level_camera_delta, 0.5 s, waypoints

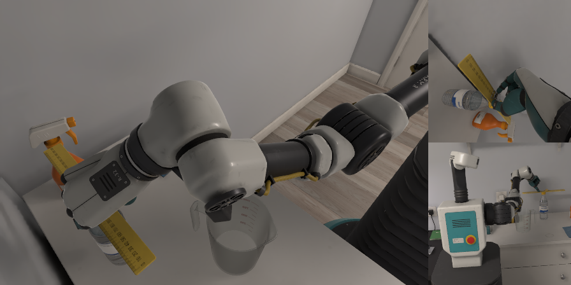R -174 370 220, -42 83 38, -71 -4 -70, 9, tips 16 29 124, 15 64 126, 7 44 68, -10 41 60, -22 40 55. Camera 606, 0 72 69, 100 0 0

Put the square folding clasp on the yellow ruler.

R500500500500500500511t500491500i500510500m500500502r500500501l500500501
